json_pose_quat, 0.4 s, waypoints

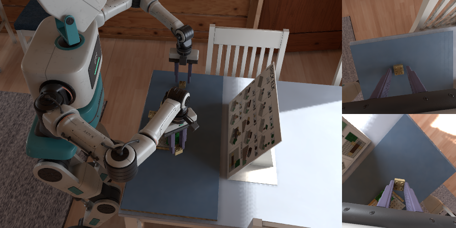R 443 -177 133, 0 0 -100, -86 -51 0, 30. L 464 294 53, 0 0 -100, 100 -9 0, 45. Base. Camera 438 -1028 1224, -1 68 -73, 100 3 1
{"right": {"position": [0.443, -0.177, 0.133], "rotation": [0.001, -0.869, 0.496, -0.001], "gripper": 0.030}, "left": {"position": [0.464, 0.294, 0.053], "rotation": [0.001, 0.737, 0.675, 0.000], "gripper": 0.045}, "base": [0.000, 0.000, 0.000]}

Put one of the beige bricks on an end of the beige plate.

{"right": {"position": [0.418, -0.072, 0.178], "rotation": [-0.001, -0.738, 0.675, -0.001], "gripper": 0.000}}
